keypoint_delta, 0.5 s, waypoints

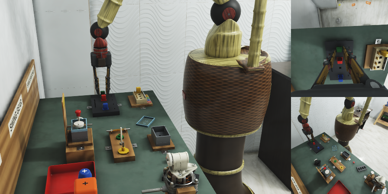R -204 545 1412, 0 100 0, 98 0 20, 30. Camera 605, 0 38 92, 100 0 0

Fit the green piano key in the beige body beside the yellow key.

R501503500528500505469500493
